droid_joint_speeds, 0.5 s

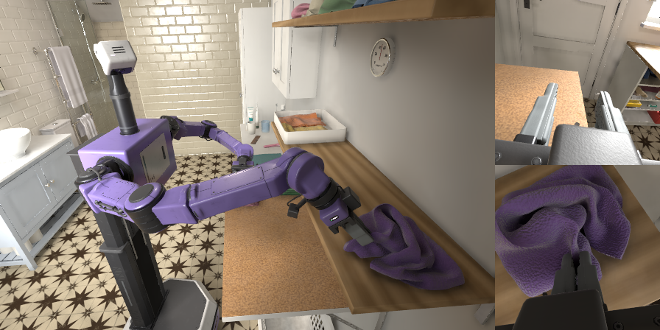R joints 100 36 99 45 -85 -76 36, 782 -382 1247, 69 -6 -72, -8 -100 0, 7. L joints 48 63 116 115 135 46 84, 443 59 1086, 4 -98 -18, -100 -4 0, 46. Torso joints 836. Base. Camera 597 -817 1647, -12 87 -47, 99 12 -3

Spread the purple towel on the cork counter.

[0.14, -0.02, 0.01, -0.03, 0.10, -0.16, 0.01, 0.93, 0.00, 0.00, 0.00, 0.00, 0.00, 0.00, 0.00, 0.51, 0.000, 0.000, 0.000, 0.000]
